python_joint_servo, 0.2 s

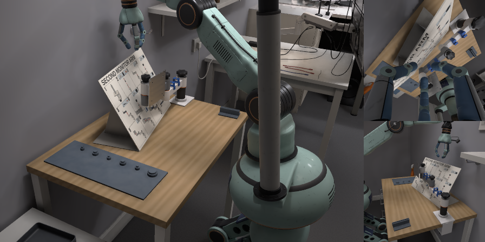R joints 15 38 38 -1 100 148, 562 -163 1103, -12 -3 -99, -95 -29 12, 34, tips 0 -25 147, 22 13 146, -21 12 146. Torso joints 225. Base. Camera -214 1012 1529, 37 -79 -48, -89 -45 5
arm.servo_j([0.268, 0.671, 0.665, -0.011, 1.747, 2.575])
arm.gripper.move(0.034)
arm.move_thumb(0.000, -0.025, 0.147)
arm.move_index(0.022, 0.013, 0.146)
arm.move_middle(-0.021, 0.012, 0.146)
torso.move(0.225)
base.move(0.000, 0.000, 0.000)

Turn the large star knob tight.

arm.servo_j([0.204, 0.713, 0.618, -0.020, 1.763, 2.693])
arm.gripper.move(0.035)
arm.move_thumb(0.000, -0.025, 0.146)
